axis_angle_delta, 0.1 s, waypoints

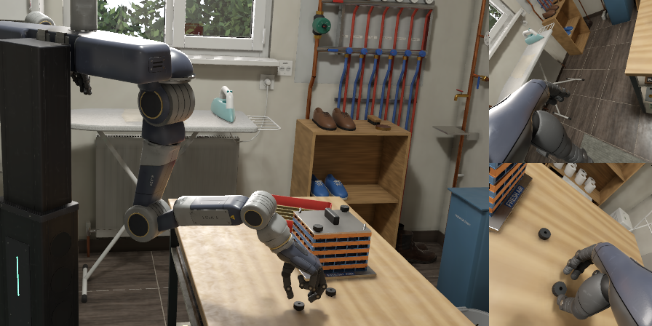R 188 -540 40, 0 0 -100, 54 -84 0, 32, tips 15 23 124, 24 71 125, 6 70 126, -10 40 66, -21 39 59. L 336 358 363, 0 0 -100, -100 0 0, 96, tips 15 12 123, 21 -106 124, 4 -106 125, -13 -107 122, -28 -104 102. Base. Camera -1060 -1127 746, 82 50 -28, 54 -84 6

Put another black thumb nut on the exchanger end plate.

right position: 0.0 0.2 -1.9; rotation: 0.15 -0.42 0.89 0.2; gripper: 3.2; thumb: 0.0 0.0 0.0; ring: 0.0 0.0 0.0; little: 0.1 0.1 -0.1
left position: 0.0 0.0 0.0; rotation: 0.44 -0.90 0.00 0.1
base: 0.0 0.0 -0.1
